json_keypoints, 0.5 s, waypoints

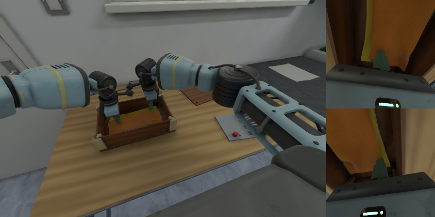R 627 -101 53, -1 0 -100, 100 0 -1, 0. L 591 68 47, 0 1 -100, -100 0 0, 0. Base. Head -18 45. Camera 186 -25 486, 67 -22 -71, -31 -95 0
{"right": {"points": [627.5, -100.8, 173.2, 616.5, -101.1, 53.3, 636.5, -101.1, 53.2]}, "left": {"points": [591.5, 67.2, 166.6, 581.0, 68.3, 46.6, 601.0, 68.3, 46.5]}, "base": [0.0, 0.0, 0.000], "head": [-0.315, 0.788]}

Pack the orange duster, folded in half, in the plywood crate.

{"right": {"points": [635.8, -103.1, 159.3, 625.1, -103.5, 39.4, 645.1, -103.4, 39.3]}, "left": {"points": [595.8, 61.9, 159.6, 585.5, 63.1, 39.7, 605.5, 63.1, 39.6]}, "base": [0.0, 0.2, 0.000]}
